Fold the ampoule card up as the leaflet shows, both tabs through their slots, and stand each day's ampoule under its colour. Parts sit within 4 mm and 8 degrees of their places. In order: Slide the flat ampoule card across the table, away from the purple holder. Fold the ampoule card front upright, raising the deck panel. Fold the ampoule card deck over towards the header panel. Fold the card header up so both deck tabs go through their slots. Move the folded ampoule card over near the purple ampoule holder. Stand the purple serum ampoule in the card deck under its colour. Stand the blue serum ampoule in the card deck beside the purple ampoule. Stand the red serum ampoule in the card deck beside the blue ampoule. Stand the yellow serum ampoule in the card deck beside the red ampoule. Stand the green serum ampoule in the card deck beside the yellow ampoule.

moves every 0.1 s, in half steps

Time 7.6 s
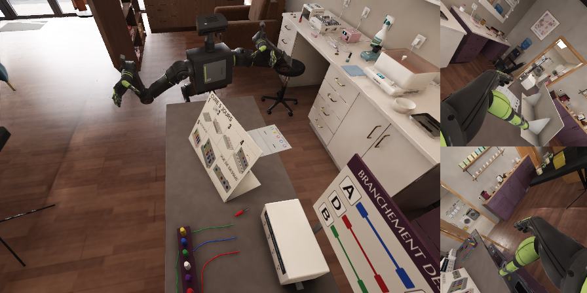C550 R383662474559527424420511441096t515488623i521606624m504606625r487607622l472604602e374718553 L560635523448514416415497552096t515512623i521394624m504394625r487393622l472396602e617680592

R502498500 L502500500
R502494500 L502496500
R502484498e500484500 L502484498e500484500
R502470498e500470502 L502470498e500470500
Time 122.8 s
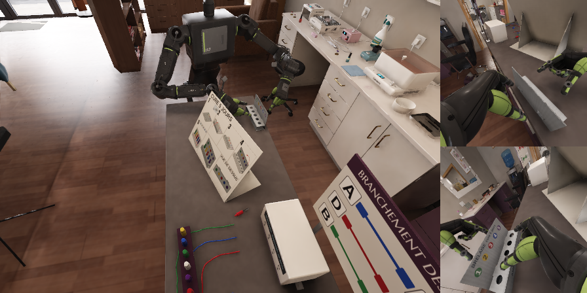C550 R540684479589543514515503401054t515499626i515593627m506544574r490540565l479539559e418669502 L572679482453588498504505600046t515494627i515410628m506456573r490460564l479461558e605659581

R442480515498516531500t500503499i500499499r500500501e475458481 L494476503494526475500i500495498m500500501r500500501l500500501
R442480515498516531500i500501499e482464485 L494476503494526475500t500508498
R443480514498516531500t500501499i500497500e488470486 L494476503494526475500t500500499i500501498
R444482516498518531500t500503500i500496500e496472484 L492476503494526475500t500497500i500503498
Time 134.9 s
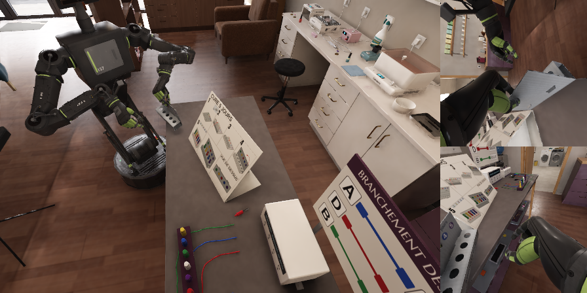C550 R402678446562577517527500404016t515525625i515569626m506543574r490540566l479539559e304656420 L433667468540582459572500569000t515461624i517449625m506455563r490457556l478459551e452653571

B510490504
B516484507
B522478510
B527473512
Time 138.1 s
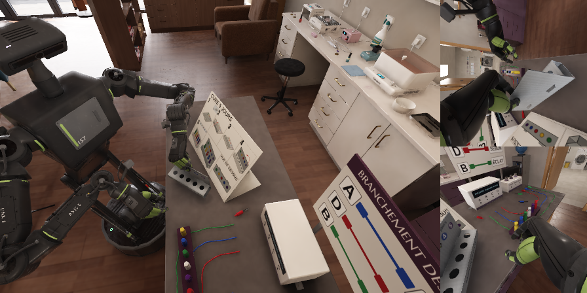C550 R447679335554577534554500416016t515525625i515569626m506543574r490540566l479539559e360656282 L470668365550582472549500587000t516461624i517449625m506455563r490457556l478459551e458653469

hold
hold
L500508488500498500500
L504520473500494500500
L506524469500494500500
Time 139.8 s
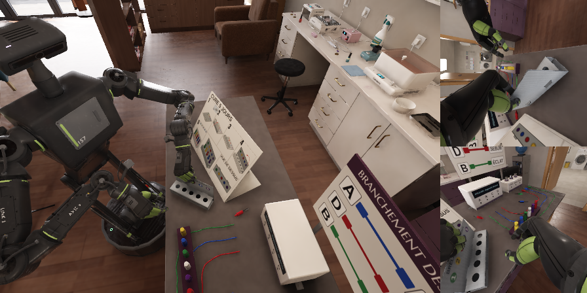C550 R447678335554577534554500416016t515525625i515569626m506543574r490540566l479539559e360656281 L474681359552582475544500590000t516462624i517449625m506455563r490457556l478459551e456660464

L500500502
hold
hold
L498498498t501495498i501505498
L497498496t500499500i500501500
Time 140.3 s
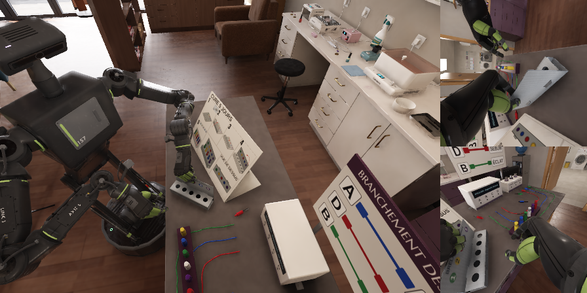C550 R447678335554577534554500416016t515525625i515569626m506543574r490540566l479539559e360656281 L474681359552582475544500590000t516462624i517449625m506455563r490457556l478459551e456660464

L498498498t500502500i500498500
Lt500504500i499496500
Lt500506500i499491500m500501503r500501502l500501501
Lm500503504r500503503l501503503
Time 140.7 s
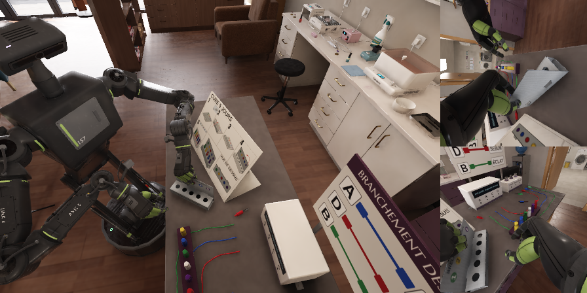C550 R447678335554577534554500416016t515525625i515569626m506543574r490540566l479539559e360656281 L474681359552582475544500590003t515467624i516443625m506455565r490458557l478459552e456660464

Lt499501500m500501504r500502506l501502505
R500498498 Lt500502500i499495500m500502505r500501504
R505492481498496500500 Lm500500507
R512482460498490502500 Lt500504500i499495500r500500502l500500502
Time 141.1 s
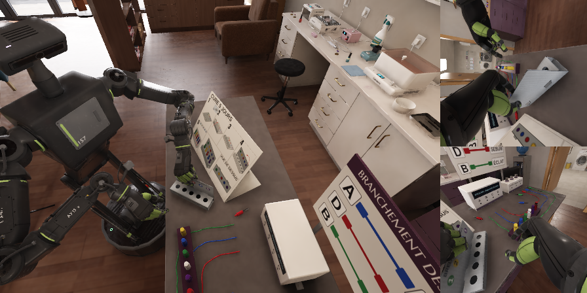C550 R448678332553577535556499417016t515525625i515569626m506543574r490540566l479539559e359655281 L474681359552582475544500590007t515470624i515437625m507457572r490460562l479461556e456660464

R518476441499486504500
R522472428496486503500 L498494500t500505500i500495500r500500502l500500502
R523470426496484503500 L492482503m500500501r500500502l501500502
R523470424496482503500 L489468508500498500500t500505500i500495500r500500502
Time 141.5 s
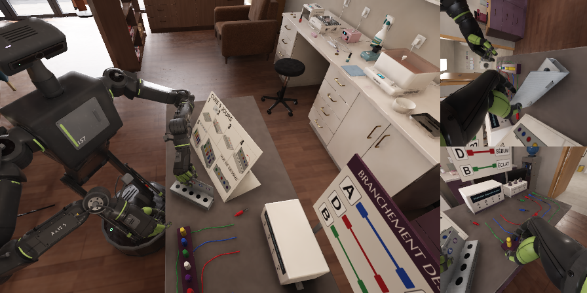C550 R454672317546580539565499424016t515525625i515569626m506543574r490540566l479539559e352647276 L473678359552582475544500590015t515475624i515431625m507457574r490460564l479461559e457659464

R523478422496482503500e482462486 L490464512r500500502
R525488422497484505500e490466489 L492466515500498500500t500505500i500495500
R527498421495484505500 L497470523500496500500t500504500
R525506424494482503500 L505476534500492500500
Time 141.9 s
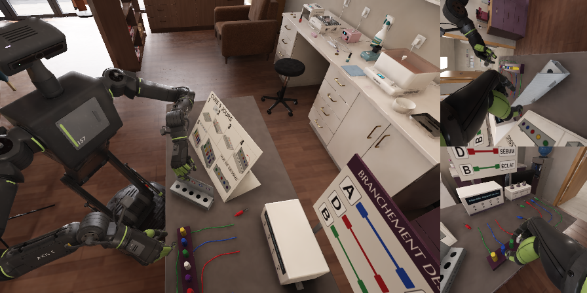C550 R460671299538583542575499434016t515525625i515569626m506543574r490540566l479539559e349640273 L472672363553582477541499591023t515480624i515426626m507457574r490460566l479461559e458656466

R523516424496482503500 L514480553500488500500
R524522428496484503500 L520480570500484502500
R522526432494484503500 L524478583500480500500
R521528436494484503500 L527476589500478500500
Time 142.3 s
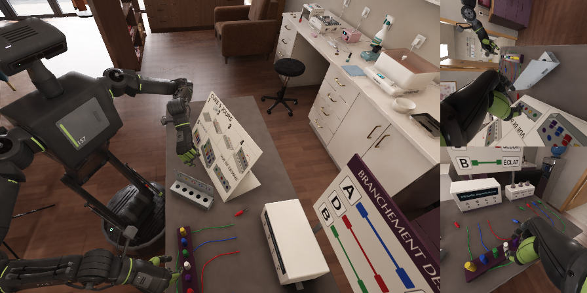C550 R466677283530585544583499444016t515525625i515569626m506543574r490540566l479539559e353640274 L477667380555582484528500596024t515480624i515426626m507457574r490460566l479461559e455652478

R518526443494488503500 L529476589500478500500
R515522453496490503500 L527478585500480500500
R511518466496492503500 L523480573500484500500
R505512477498494502500 L518484556500486500500
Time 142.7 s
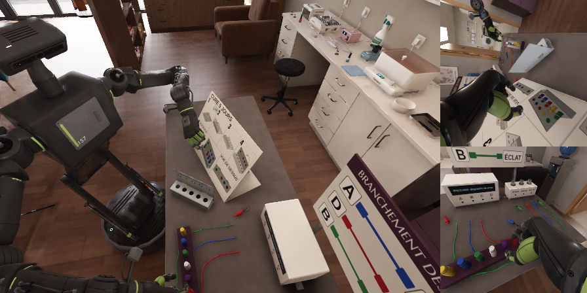C550 R470682273525586544587500450016t515525625i515569626m506543574r490540566l479539559e360642276 L482663397557582491515500599024t515480624i515426626m507457574r490460566l479461559e448644495

R502506486498496500500 L511488537500490500500
R501502492 L505492521
R499500496 L502494514500496500500
L502496512
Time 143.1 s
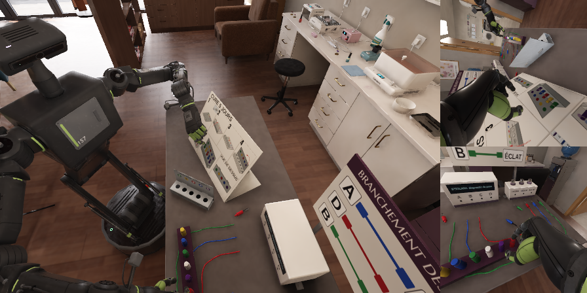C550 R470683271525586544587500451016t515525625i515569626m506543574r490540566l479539559e362642277 L484662402557582494510500599024t515480624i515426626m507457574r490460566l479461559e445641499

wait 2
L498498502
hold
R498498502t500501500i500499500
R505506509 L498498500
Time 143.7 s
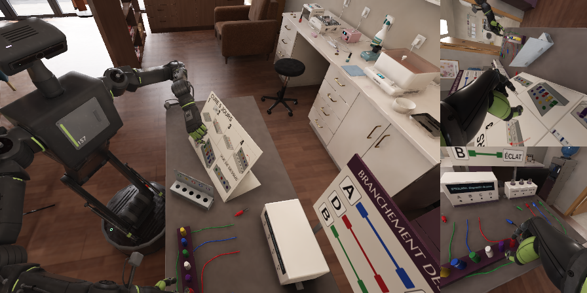C550 R470683272525587543587499451016t515525625i515569626m506543574r490540566l479539559e362642277 L484662403557582494510500599024t515480624i515426626m507457574r490460566l479461559e445640500

R513514516
R515516520
R515516520
R510516515
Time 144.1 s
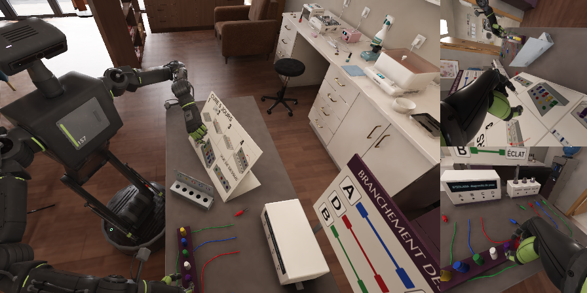C550 R474687275525587544587500451015t515526625i515568626m506543574r490540566l479539559e364644278 L484662403557582494510500599024t515480624i515426626m507457574r490460566l479461559e445640500

R506516513t500506500i500494500
R503514510
R501512506t500506500i500493500
Rt500505500i501493500
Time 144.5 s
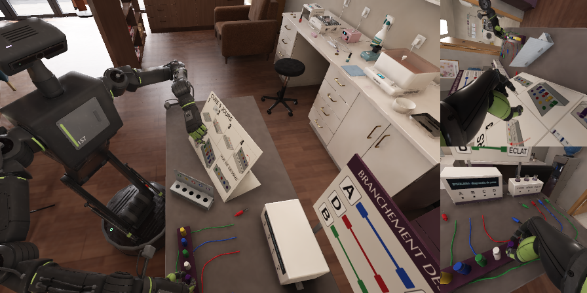C550 R475690277525586544587500451006t515531625i515562626m506543574r490540566l479539559e366646279 L484662402557582494510500599024t515480624i515426626m507457574r490460566l479461559e445640500

R498500500t500501499i500497499
Rt500506498i501493498m500500499r500500499
Rt501511496i502489496m500500497r500500497l500500498
R498494502t501514496i502487496l501500497
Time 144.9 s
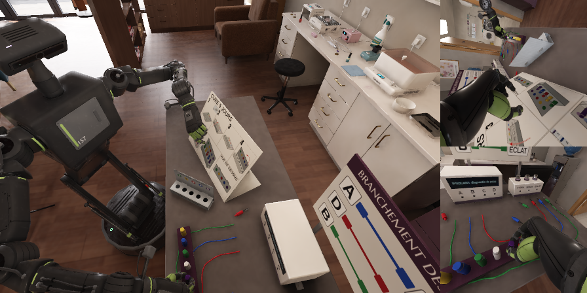C550 R475691277525586544587499451002t515533624i516558625m506544573r490540565l479539559e366646279 L484662402557582494510500599024t515480624i515426626m507457574r490460566l479461559e445640500

R498472502m500500497r500500497e503484495
R498448500m500500497r500500497l501501498e501472492
R498434500m500500497r500500497l500500498
R496434503m500500497r500500497l500500498
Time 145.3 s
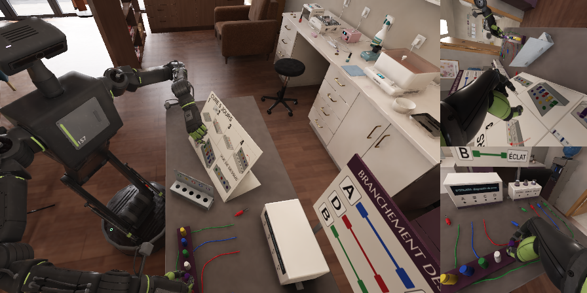C550 R475682277525587543587500451002t515534624i516558626m506544569r490540561l479540555e365641278 L484662402557582494510500599024t515480624i515426626m507457574r490460566l479461559e445640500

R499434510
R501440518500504500500m500500497r500500497l500501498
R500452538500508500500
R501462561500512500500m500500497r499501498l500501498
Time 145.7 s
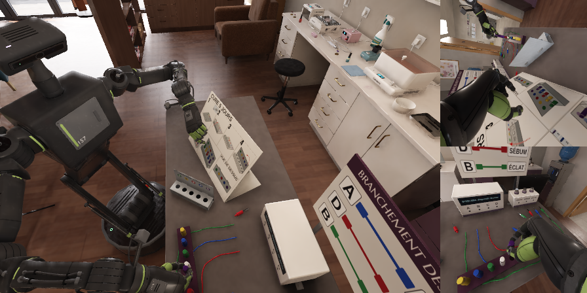C550 R475669282526587542586499448002t515534624i516558626m506544566r491540558l479541553e365636276 L484662402557582494510500599024t515480624i515426626m507457574r490460566l479461559e445640500

R502468581500516502500
R502470595500518502500t502513496m500501497r500501499l500501499
R503480601502520500500e523490507
R505494602502522500500r500501499
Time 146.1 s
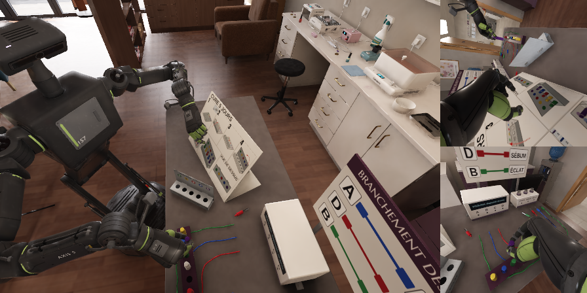C550 R475664301531587539578500437002t515534624i516558626m506545563r490541557l478542552e367634277 L484662403557582494510500599024t515480624i515426626m507457574r490460566l479461559e445640500

R503512601500520500500
R503526601500520500500
R504536594500520500500r500502499l500500499
R507538592500518500500
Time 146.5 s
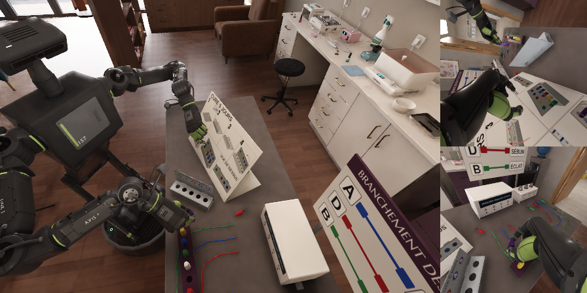C550 R476669323537587533567499426002t515534624i516558626m506545563r490542556l478542551e377638283 L484662403557582494510500599024t515480624i515426626m507457574r490460566l479461559e445640500

R513538589502514502500e561522546
R520534582500508502500e560516548
R524526569500504500500e551518547
R522520553e540514541
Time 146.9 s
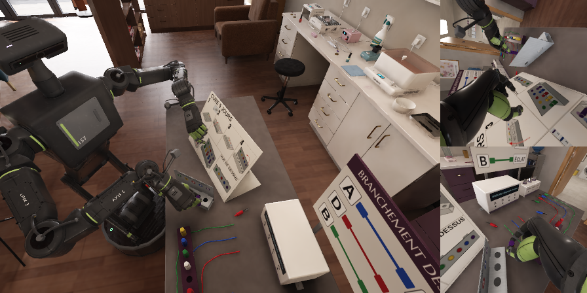C550 R480677341539587531562500421002t515534624i516558626m506545563r490543556l478542551e389643293 L484662403557582494510500599024t515480624i515426626m507457574r490460566l479461559e445640500

R515512534
R509506519
R501502508
hold
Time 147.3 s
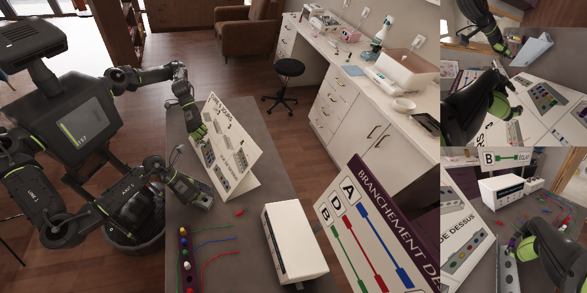C550 R483679347539587531562500421002t515534624i516558626m506545563r490543556l478542551e393644298 L484662403557582494510500599024t515480624i515426626m507457574r490460566l479461559e445640500

hold
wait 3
R498496498
R497496496
hold
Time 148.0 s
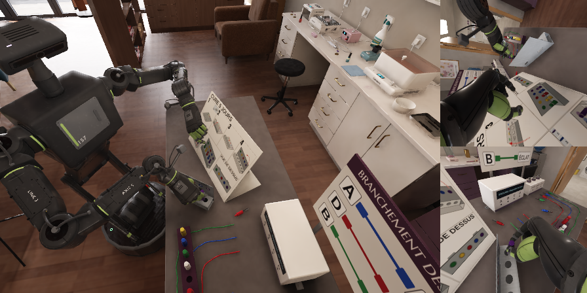C550 R483679347539587531562500421002t515534624i516558626m506545563r490543556l478542551e393644297 L484662403557582494510500599024t515480624i515426626m507457574r490460566l479461559e445640500

hold
hold
R510508499511500506500
R522518497520500515500
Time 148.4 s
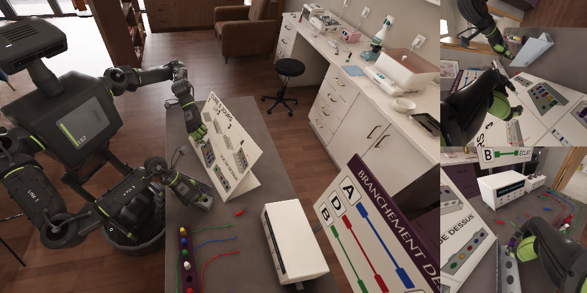C550 R485680346536586535561507421002t515534624i516558626m506545563r490543556l478542551e393644298 L484662403557582494510500599024t515480624i515426626m507457574r490460566l479461559e445640500

R519522493525500517500
R508518489522500515500
R501512490513500508500
R499506496
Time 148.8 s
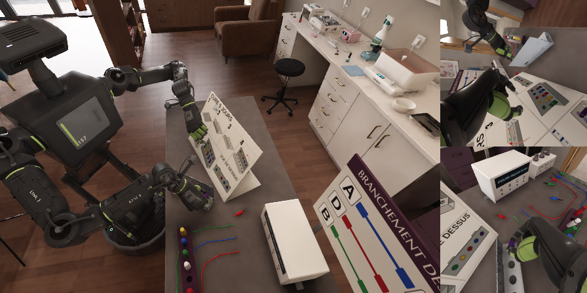C550 R487684345528584546560522423002t515534624i516558626m506545563r490543556l478542551e394646299 L484662403557582494510500599024t515480624i515426626m507457574r490460566l479461559e445640500

R499502494
R501500494498500498500
R498502500489500494500
R491506509482500488500
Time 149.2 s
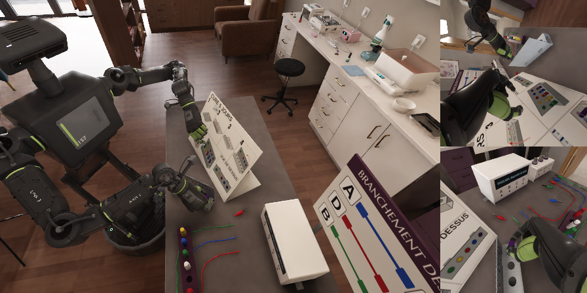C550 R487685345531586542561516422002t515534624i516558626m506545563r490543556l478542551e394646299 L484662403557582494510500599024t515480624i515426626m507457574r490460566l479461559e445640500

R486512514480500487500e498506500
R486516512482502486500
R489520510486500488500
R493520507491500493500
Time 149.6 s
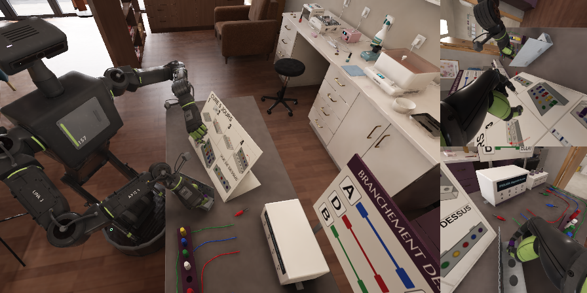C550 R485690347539587532562501421002t515534624i516558626m506545563r490543556l478542551e393649300 L484662403557582494510500599024t515480624i515426626m507457574r490460566l479461559e445640500

R496514501
R498506498t501509498i501491497
R498504498t500503499i500497499
R496502501t500499500i500501500
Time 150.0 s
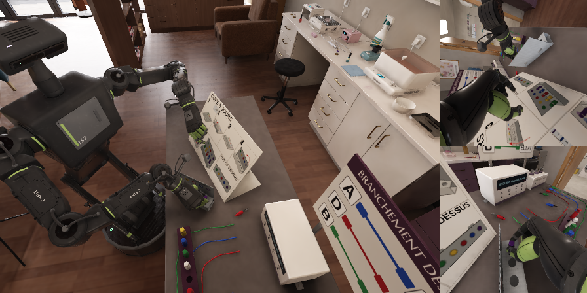C550 R485691347539587531561500421003t515533624i516559626m506545563r490543556l478542551e393650300 L484662403557582494510500599024t515480624i515426626m507457574r490460566l479461559e445640500

R496500501t500497500i500503500
Rt500495500i499505500
Rt500493500i499508500m500499505r500498504l500498504
Rt500497500i499505500m500499504l500499503
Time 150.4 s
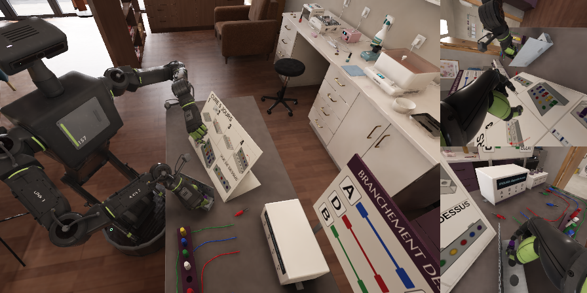C550 R485692347539587531561500421013t515527624i515566626m506544565r490542558l478540553e393651301 L484662403557582494510500599024t515480624i515426626m507457574r490460566l479461559e445640500

Rt500499500m500499507r500498507l501498505
R495492497r500499504l501499503
R489476492m500501504r500500504
R481464483500498498500t500497500i500502500m500500502r500500502l500500502
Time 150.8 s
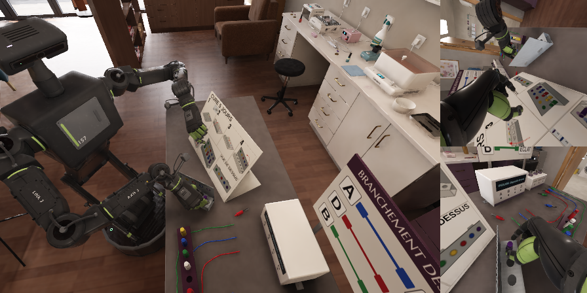C550 R484689346539587531561500421013t515527624i515567626m507544571r490541564l479539556e393650300 L484662403557582494510500599024t515480624i515426626m507457574r490460566l479461559e445640500

R477468469500494498500m500500502r500500502
R476474457500490500500m500500502r500500502l500500502e466478459
R471476440500486500500m500500502e452476450
R467478426500482500500r500499501l501500502e440476446
